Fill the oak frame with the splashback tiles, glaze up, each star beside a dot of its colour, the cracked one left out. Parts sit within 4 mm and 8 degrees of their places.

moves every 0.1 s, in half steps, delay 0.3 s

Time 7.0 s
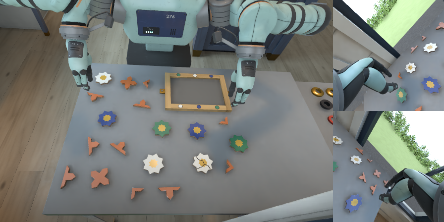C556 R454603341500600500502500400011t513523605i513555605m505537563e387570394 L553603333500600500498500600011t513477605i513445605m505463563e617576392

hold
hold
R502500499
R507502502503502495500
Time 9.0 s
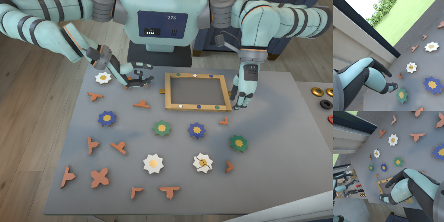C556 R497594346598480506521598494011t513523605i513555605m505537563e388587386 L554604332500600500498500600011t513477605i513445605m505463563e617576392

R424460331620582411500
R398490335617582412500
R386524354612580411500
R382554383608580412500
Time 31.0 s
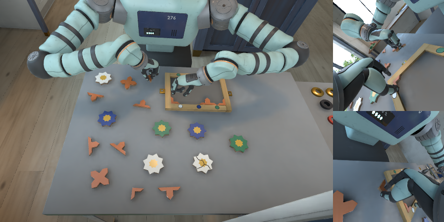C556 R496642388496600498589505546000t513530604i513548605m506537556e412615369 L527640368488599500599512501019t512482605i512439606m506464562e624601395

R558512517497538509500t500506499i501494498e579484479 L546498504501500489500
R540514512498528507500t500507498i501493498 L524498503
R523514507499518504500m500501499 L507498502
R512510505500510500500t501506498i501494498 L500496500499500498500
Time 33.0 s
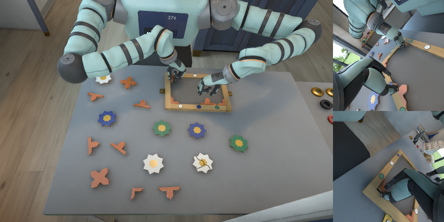C556 R517648394481598500598519500002t513528605i513549606m506537558e437608361 L547639368500600500600500500019t512483605i512439606m506464562e630594407

R494498506t500494500
R490498509t500497500i500503500
R489498512t499500500m500500502
R489498510t500501500
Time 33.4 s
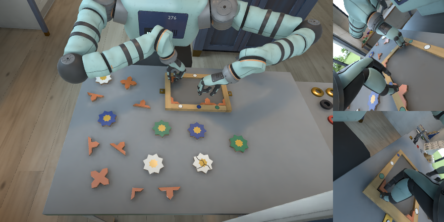C556 R517649394481598500598519500006t513526604i513552606m506537559e437608361 L547639368500600500600500500019t512483605i512439606m506464562e630594407

R490498507
R492498507t500501500
R491498505i501497499
R496498501t500499500i501498499
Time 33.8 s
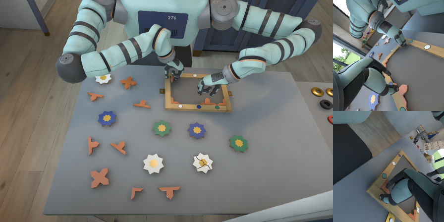C556 R515649396481598500598519500011t513523604i512557606m506536562e435608361 L547639368500600500600500500019t512483605i512439606m506464562e630594407

R504496494i501497499
R508494493
hold
Ri500501500
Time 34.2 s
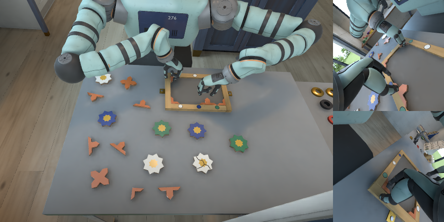C556 R514649395481598500598519500011t513523604i513556605m506537562e435608361 L547639368500600500600500500019t512483605i512439606m506464562e630594407

hold
hold
hold
R499488503
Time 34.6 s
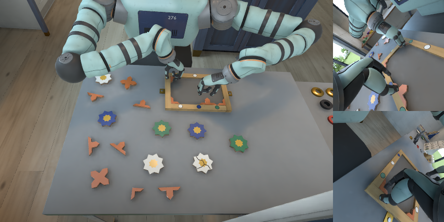C556 R515648394481598500598519500011t513523604i513556605m506537562e435608361 L547639368500600500600500500019t512483605i512439606m506464562e630594407

R496480501t500496500i500504500
R491472499502500499500t500495500i500505500
R482468495504502499500 L497496503
R455474485507504496500e439502511 L488496502
R429484475511508494500e397518525 L477498499
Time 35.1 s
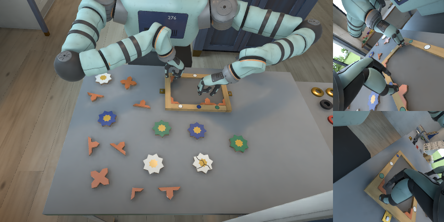C556 R515645394481598500598519500015t513520604i513559605m506537562e435605361 L547639368500600500600500500019t512483605i512439606m506464562e630594407

R402492464515510493500e366524546 L446498496500504500500
R387496457517510493500 L414496494500506500500
R380500455518510492500 L386496491500506500500
R380498453518512490500 L368496488500508500500
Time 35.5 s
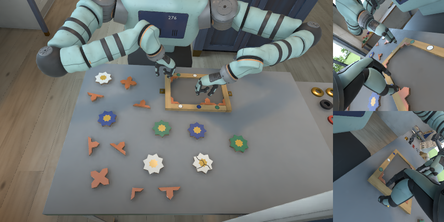C556 R504641390484599507599516497018t513518604i513561605m506537562e422605364 L543639368500600500600500500019t512483605i512439606m506464562e629595405

R380498455518512490500 L362498490498508501500
R380500455518510492500 L365500491498508501500
R383500456518508492500 L379508491498508501500
R387500457516508491500 L399518493499506503500
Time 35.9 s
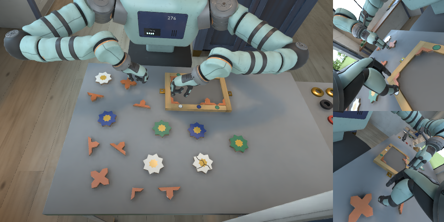C556 R475641379495597523599508489019t513518604i513561605m506537562e385606389 L514640365500600501600500493019t512483605i512439606m506464562e607603378

R399508461514508491500 L425526495499504503500
R414516467513508494500 L448530496
R438520476509506495500 L472524497499502503500
R457522484508502498500 L489516499
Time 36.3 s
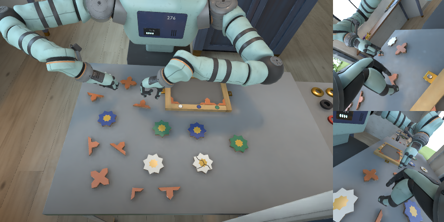C556 R451642371504594535599502483019t513518604i513561605m506537562e374600407 L491644364501600501599499488019t512483605i512439606m506464562e586606367

R476520491504500499500 L499508503
R489514497
hold
R501500502 L503496501
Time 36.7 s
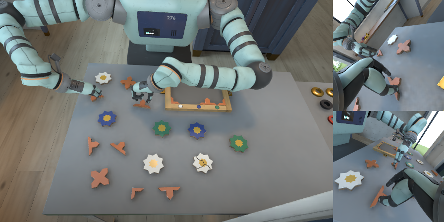C556 R440647366508591540598499481019t513518604i513561605m506537562e372601411 L487648363500600500599500487019t512483605i512439606m506464562e582610366

hold
hold
hold
hold
hold
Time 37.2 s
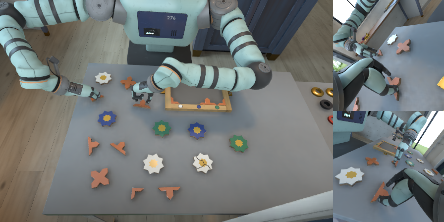C556 R440648366508591540598500481019t513518604i513561605m506537562e372602411 L487648363500600500599500487019t512483605i512439606m506464562e582610366

R503494503 L505498503
hold
R503496501
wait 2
R503504501 L501502502
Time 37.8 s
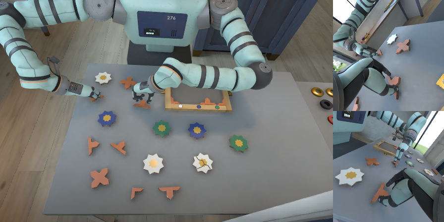C556 R440648366508591540598500481019t513518604i513561605m506537562e372602411 L487648363500600500599500487019t512483605i512439606m506464562e582610366

R503510501502502499500t500503500i500499500 L501508502t500495500i500504500
R503510501t500505500i500496500 L501512502t500493500i500507500
R503510501500500500500t500505500 L501510502
R503506501t500504500 L503506503t500498499i500503499
R501502502t500504500i500496500 L503502503t501494498i501506498m500500499
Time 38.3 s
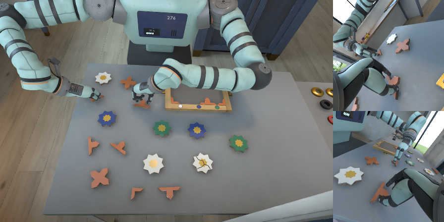C556 R440650366509591540598499480017t513519604i513561605m506537562e372603411 L487650363500600500599500487016t512481605i512441606m506464562e582611367

Lt501490497i501510497m500500497
Ri500496500 L501498502t501489497i502511497
Ri500498500 Lm500500497
Rt500506498i500495498m499500499 Lm500500497
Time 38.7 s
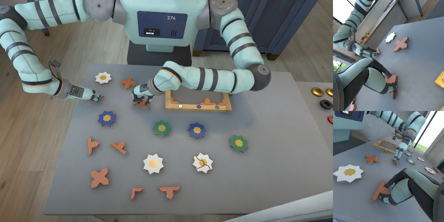C556 R440652366509591540598499480010t513524604i513556605m506537562e372604410 L487652363500600500599500487008t512476604i513446605m506463562e582612367

Rt501510497i501491497m500500497
R503498503t501510497 Lm500500497
Rm500500497
Rm500500497
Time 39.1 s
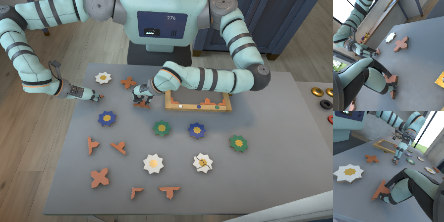C556 R440652366509591540598499480008t513525604i513554605m505537561e372604410 L487652363500600500599500487007t513475604i513447605m506463558e582612367

Lm500500498
Rm500500497
L503496501
L503486501m500499498
Rm500500498 L503472503
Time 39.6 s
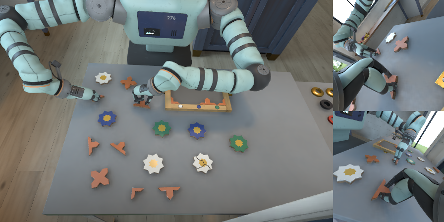C556 R440652366509591540598499480007t513526604i513554605m506537556e372604410 L487652363500600500599500487007t513475604i513447605m506463554e582612367

L510460505499498498500
L523454505
Ri501491498m500501499 L555462507500496500500
L588476512501492502500
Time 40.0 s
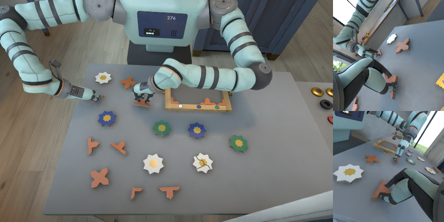C556 R440652366509591540598499480007t513526604i513554605m506537554e372604410 L488647363500600500599500488008t513475604i513447605m506462553e583608366

L614488516500490500500
L627498516502488499500
R501496502 L621506516502488499500
L606510516501490497500
